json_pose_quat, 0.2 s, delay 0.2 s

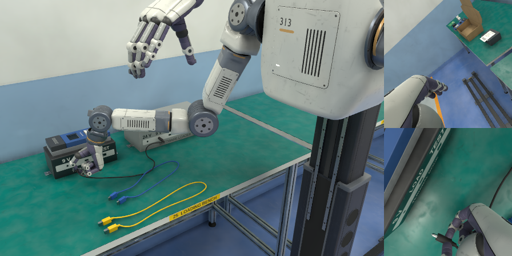R 532 -541 65, 82 -18 -54, -55 -1 -83, 0, tips 18 35 106, 19 55 108, 6 45 63, -10 43 56, -22 41 51. L 449 -46 526, 0 0 -100, -100 0 0, 96, tips 15 12 123, 21 -106 124, 4 -106 125, -13 -107 122, -28 -104 102. Base. Camera 742 472 677, -51 -75 -43, -82 57 -1
{"right": {"position": [0.532, -0.541, 0.065], "rotation": [0.274, -0.592, 0.649, -0.392], "gripper": 0.000, "thumb": [0.018, 0.035, 0.106], "index": [0.019, 0.055, 0.108], "middle": [0.006, 0.045, 0.063], "ring": [-0.010, 0.043, 0.056], "little": [-0.022, 0.041, 0.051]}, "left": {"position": [0.449, -0.046, 0.526], "rotation": [0.000, -0.707, 0.707, 0.000], "gripper": 0.096, "thumb": [0.015, 0.012, 0.123], "index": [0.021, -0.106, 0.124], "middle": [0.004, -0.106, 0.125], "ring": [-0.013, -0.107, 0.122], "little": [-0.028, -0.104, 0.102]}, "base": [0.000, 0.000, 0.000]}

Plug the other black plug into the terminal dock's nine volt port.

{"right": {"position": [0.538, -0.541, 0.062], "rotation": [0.281, -0.562, 0.670, -0.396], "thumb": [0.019, 0.050, 0.098], "index": [0.022, 0.040, 0.098], "middle": [0.006, 0.045, 0.062], "ring": [-0.011, 0.042, 0.056], "little": [-0.021, 0.041, 0.051]}}
